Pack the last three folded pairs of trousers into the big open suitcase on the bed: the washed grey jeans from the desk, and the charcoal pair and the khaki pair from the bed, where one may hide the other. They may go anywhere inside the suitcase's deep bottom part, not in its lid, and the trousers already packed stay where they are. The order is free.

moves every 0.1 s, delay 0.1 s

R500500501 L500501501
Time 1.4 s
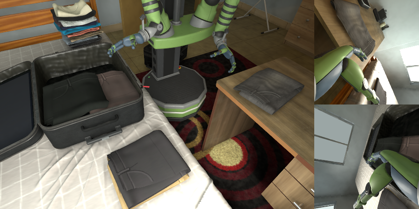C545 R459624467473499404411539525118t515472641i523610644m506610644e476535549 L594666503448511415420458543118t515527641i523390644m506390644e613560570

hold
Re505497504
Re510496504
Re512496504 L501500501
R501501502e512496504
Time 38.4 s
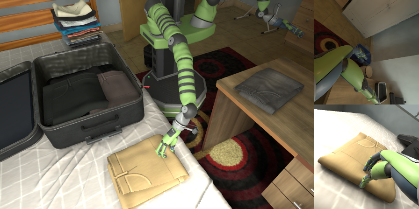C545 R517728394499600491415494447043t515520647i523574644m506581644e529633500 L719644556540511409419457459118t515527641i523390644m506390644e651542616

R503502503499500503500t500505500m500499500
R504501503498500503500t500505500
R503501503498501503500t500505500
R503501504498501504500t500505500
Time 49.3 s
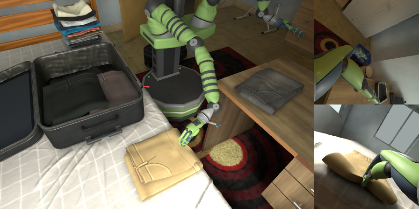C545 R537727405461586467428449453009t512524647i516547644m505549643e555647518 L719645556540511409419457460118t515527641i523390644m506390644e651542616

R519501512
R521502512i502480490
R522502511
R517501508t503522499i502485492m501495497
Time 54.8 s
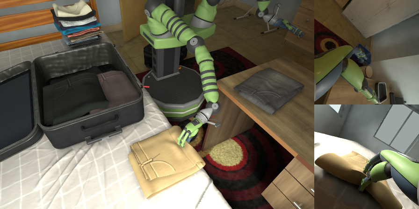C545 R534723403461586467428449453023t515510647i523548644m506548644e556643517 L719645556540511409419457459118t515527641i523390644m506390644e651542616

R486455493t501533500i496482491m499490494
R485452493t502530499i497482491m500489495
R486456494t502528499i497481491
R489464495t502529499i495480491m500487495
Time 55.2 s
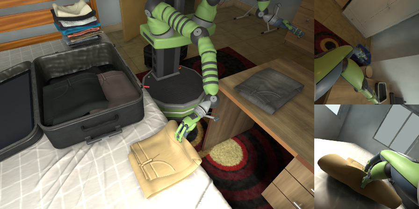C545 R528705400461586467428449453014t515517647i526546644m507548644e560630518 L719644556540511409419457460118t515527641i523390644m506390644e651542616

R493475497t502530499m499487494
Rt502531498m498486493
R499495500i491481490
Rt502532498m498486493
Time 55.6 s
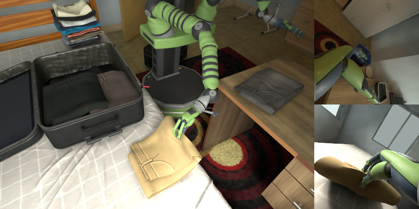C545 R527701400460586467428449453014t515517647i526545644m506546645e560625518 L719644556540511409419457459118t515527641i523390644m506390644e651542616

hold
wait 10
R495488499
R490476496499499498500
R483458492498498497500
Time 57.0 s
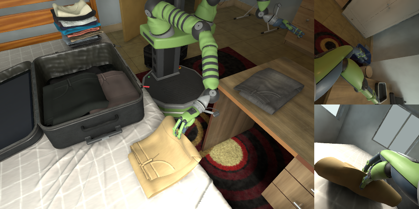C545 R526699399460586467429448453014t514517647i525545644m506546645e560622518 L719645556540511409419457459118t515527641i523390644m506390644e651542616

R477446490498498496500
R472435488498498496500
R471430488498497496500
R470428488497497496500
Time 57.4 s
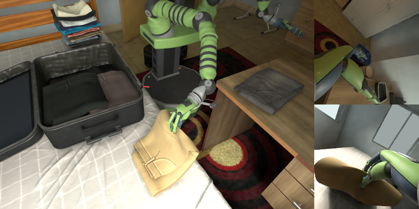C545 R518679395465586463428450452014t514516647i525544644m506546645e558606518 L719644556540511409419457460118t515527641i523390644m506390644e651542616

R470427489497497495500
R471426492497497495500
R472425496497497495500
R473424501497497496500
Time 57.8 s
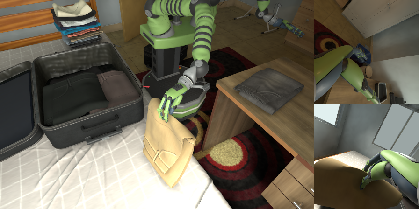C545 R508652391471587459427453451014t514516647i525544644m506546645e551586519 L719644556540511409419457460118t515527641i523390644m506390644e651542616

R473424505497497496500
R475424510497497496500
R476426512497497495500
R479431513497497496500
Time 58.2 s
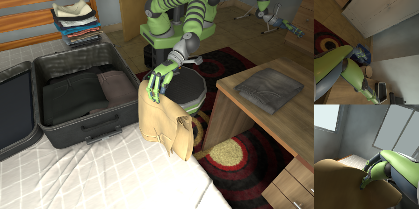C545 R499624392477586455426455450014t514516647i525544644m506546645e542566525 L719644556540511409419457460118t515527641i523390644m506390644e651542616

R481438513497497496500e470458520
R486453510497498497500e475468516
R490466508
R495482504499499499500
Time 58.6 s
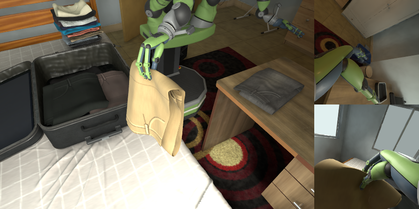C545 R493603396482586452426456449014t514516647i525544644m506546645e533554532 L719644556540511409419457460118t515527641i523390644m506390644e651542616

hold
hold
R499499502
R499499502
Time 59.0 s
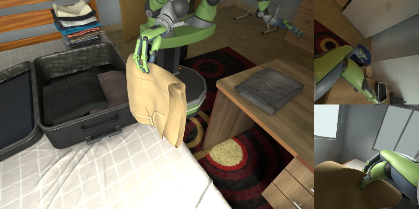C545 R492601396483586451426456449014t514516647i525544644m506546645e532553532 L719644556540511409419457459118t515527641i523390644m506390644e651542616

hold
hold
hold
hold
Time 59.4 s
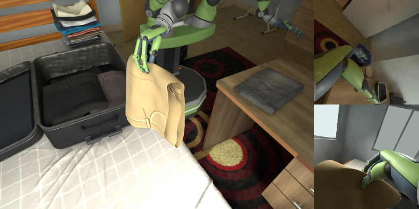C545 R492600396483586451426456449014t514516647i525544644m506546645e532553532 L719644556540511409419457459118t515527641i523390644m506390644e651542616

hold
hold
hold
hold
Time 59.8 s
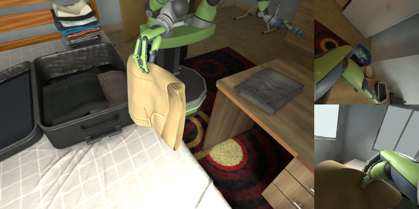C545 R492601396483586451426456449014t514516647i525544644m506546645e532553532 L719644556540511409419457459118t515527641i523390644m506390644e651542616

hold
hold
hold
hold
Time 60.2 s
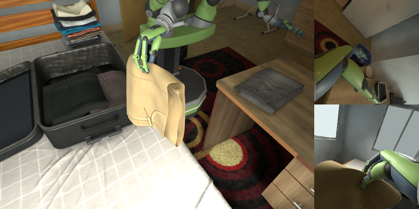C545 R492601396483586451426456449014t514516647i525544644m506546645e532553532 L719644556540511409419457459118t515527641i523390644m506390644e651542616

hold
hold
hold
hold
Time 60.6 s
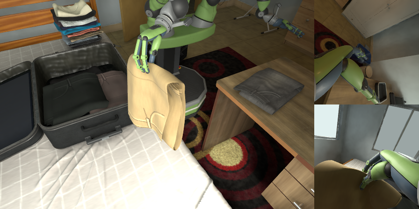C545 R492601396483586451426456449014t514516647i525544644m506546645e532553532 L719644556540511409419457459118t515527641i523390644m506390644e651542616

hold
hold
hold
hold
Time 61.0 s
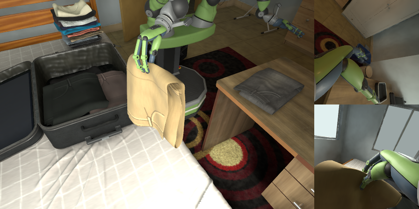C545 R492601396483586451426456449014t514516647i525544644m506546645e532553532 L719644556540511409419457459118t515527641i523390644m506390644e651542616

hold
hold
hold
hold
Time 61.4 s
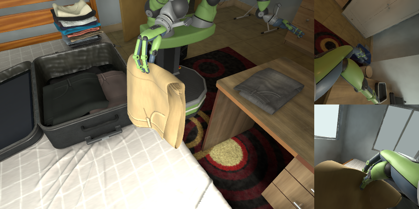C545 R492601396483586451426456449014t514516647i525544644m506546645e532553532 L719644556540511409419457459118t515527641i523390644m506390644e651542616

R490494508499500499500
R479488515
R464481525499499498500
R454477533498498498500
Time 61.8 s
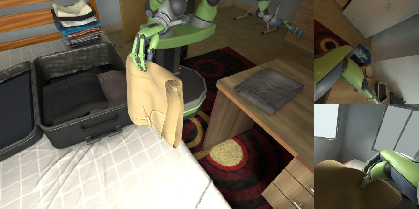C545 R488598399483585451426456449014t514516647i525544644m506546645e530548536 L719644556540511409419457460118t515527641i523390644m506390644e651542616

R444479541
R440484546499500500500
R439491549500502501500
R439496551500503502500
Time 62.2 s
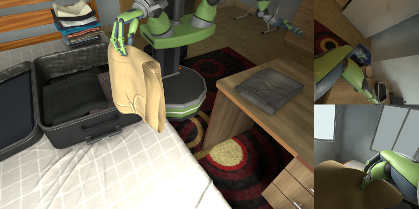C545 R468591414485585449426456449014t514516647i525544644m506546645e522538547 L719644556540511409419457459118t515527641i523390644m506390644e651542616

R440499553500503503500
R440500553500503503500
R440500553500504503500
R439500553501504503500
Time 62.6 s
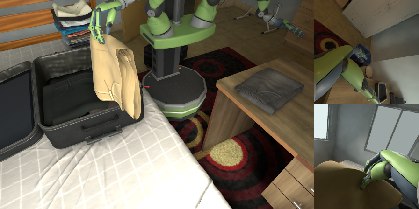C545 R445590433480584449426453452014t514516647i525544644m506546645e521534555 L719644556540511409419457459118t515527641i523390644m506390644e651543616

R440500552501504504500
R440500552502504504500
R440500552502504504500
R440500552503505504500
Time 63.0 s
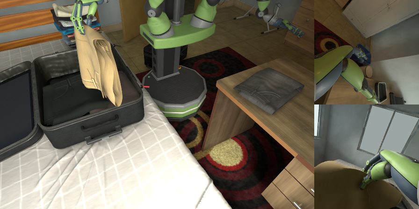C545 R423590452473583452426450455014t513517647i525544644m506546645e517531558 L719644556540511409419457459118t515527641i523390644m506390644e651543616

R440500552503505504500e485496502
R440500552503505505500e484498498
R440501552503505505500e481498497
R440501552503505505500e474496499
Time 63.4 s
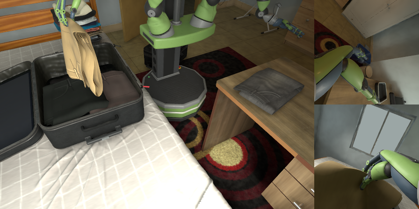C545 R400590471466583457426448457014t513517647i525544644m506546645e511531557 L719644556540511409419457459118t515527641i523390644m506390644e651543616

R440502552503505504500m500486493e471496499
R440503552503505504500e467497499
R441504552503505504500t503533499i492481490
R441505552503505504500m497485492
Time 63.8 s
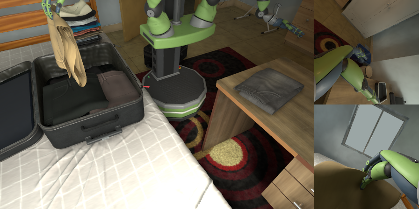C545 R375592492458583464426445460013t513517647i526544644m508547646e499530556 L719644556540511409419457460118t515527641i523390644m506390644e651543616

R441506552503504504500
R440508551503504504500t503534498
R442517549503504503500
R445526545503504503500
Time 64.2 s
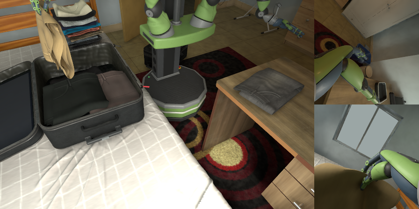C545 R355594509453583469427444462013t512516647i527542644m504546646e482530558 L719644556540511409419457460118t515527641i523390644m506390644e651543616

R454538536503503502500
R464545527502502502500
R476546518
R485539510500501501500
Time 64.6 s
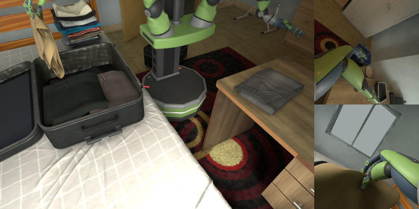C545 R339608521450583473427444462013t511516647i527542644m504546646e462532566 L719644556540511409419457460118t515527641i523390644m506390644e651543616

R492532504500501501500e460505552
R495530502e462508549
R495534500e462514541
R494546499e454524539
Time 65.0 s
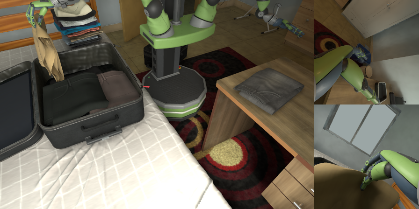C545 R335620523449582474427443463013t511516647i527542644m504546646e447535585 L719644556540511409419457460118t515527641i523390644m506390644e651543616

R495560499
R500571501501500499500
R506572503502500498500
R517566509503500496500
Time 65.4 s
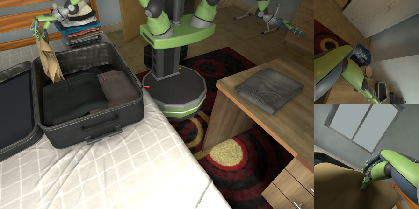C545 R334643523450583474426444463013t511516647i527542644m504546646e428549596 L718644556540511409419457460118t515527641i523390644m506390644e651543616

R528559515503499494500
R536553519504499493500
R539551521504500492500e492509505
R540550521505500491500e493508503
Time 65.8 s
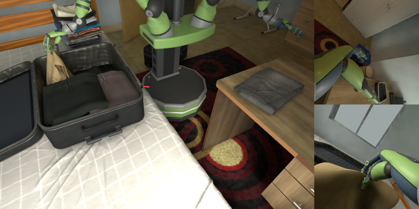C545 R344665528456587478423450460013t511516647i527542644m504546646e421556600 L719644556540511409419457459118t515527641i523390644m506390644e651543616

R541549521505500490500e492510504
R539545520504500490500e492510505
R537542519504500491500e492511505
R534538517504500492500e492511504
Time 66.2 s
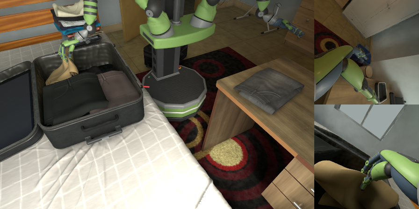C545 R359683536466592483418462458013t511516647i527542644m504545646e416561602 L719644556540511409419457459118t515527641i523390644m506390644e651543616

R533537517504500492500e492512504
R533536517504499492500e492513505
R534537518504499492500e490518511
R534536517504499492500e489523518
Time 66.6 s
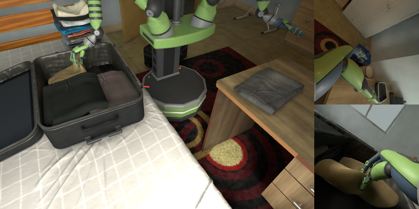C545 R372696542475596487415472456013t512515647i527542644m504545646e412568605 L719644556540511409419457460118t515527641i523390644m506390644e651543616

R533535517504500492500
R528530515503500493500
R522524511503500494500
R513515507
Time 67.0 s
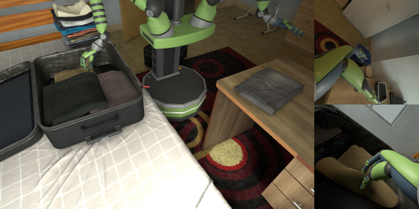C545 R383708548483598491413481455013t512515647i527542644m504546646e407577610 L719644556540511409419457460118t515527641i523390644m506390644e651543616

hold
hold
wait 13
R501502500500500500500t504529500i492488493m501492494
Rt503509502i497508499m502512499
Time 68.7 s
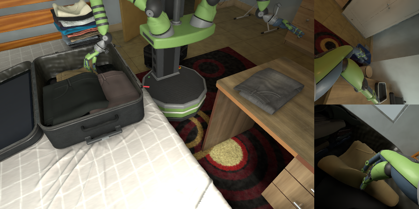C545 R385711549485598492412483455014t512515647i527543644m504546646e407578610 L719644556540511409419457460118t515527641i523390644m506390644e651543616

Rt503488499i498532500m502531499
Rt503481497i499534499
Rt502478496i499529498m500519498
Rt502485497i499514499m500512499
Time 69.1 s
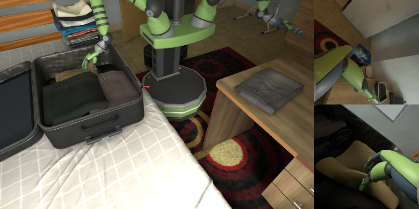C545 R386711549485599492412483455058t515503645i524576644m506575645e407578610 L719644556540511409419457459118t515527641i523390644m506390644e651543616

Rt501491498i499504500
Rm500504500
R503495502t500499499
R508486505t500501500
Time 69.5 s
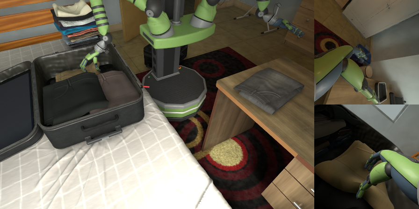C545 R386711549485599492412483455077t516492643i523584644m506584644e407578610 L719644556540511409419457460118t515527641i523390644m506390644e651543616

R510477506t500503500
R508470505499500502500t499504501
R500460500498500504500t499504501
R491449495497500506500
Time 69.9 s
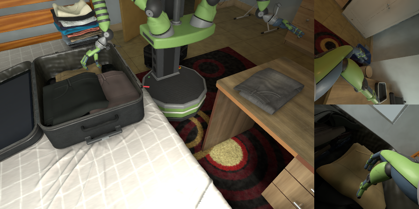C545 R389702551483598492412481455072t515496644i523583644m506584644e414567610 L719644556540511409419457459118t515527641i523390644m506390644e651543616

R484439491496500507500
R480433487495500508500t500499500i500501500m500501500e557437475
R484436482495499508500t500494499i500507500m500507500
R492443475495499507500t500489500i500512500m500512500
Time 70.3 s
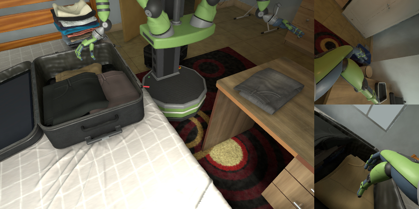C545 R382679547474596487415471457072t515497645i523584644m506584644e432546602 L719644556540511409419457459118t515527641i523390644m506390644e651543616

R500451470495499505500t500489500i500512500m500512500
R508462464495499504500t500494500
R515473460496498502500t500497499e538480462
R520481455496498501500t500496498e525488478
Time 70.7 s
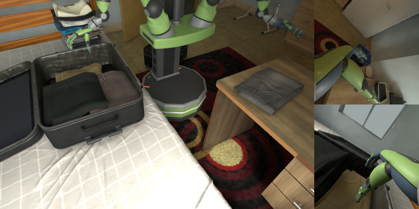C545 R382661535469593481417463458096t515486644i523597644m506597644e449534587 L719644556540511409419457459118t515527641i523390644m506390644e651543616

R526485448495498500500e516493487
R532487441495498500500t500498499e510497488
R536488436495497499500
R538488435495497499500t500500499
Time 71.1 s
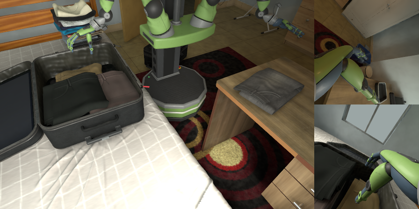C545 R393654515469592475418461458098t515484644i523597644m506597644e454532580 L719644556540511409419457459118t515527641i523390644m506390644e651543616

R540488436494497499500
R543489438494497498500t500501500
R546490440495497498500
R549491443496497497500
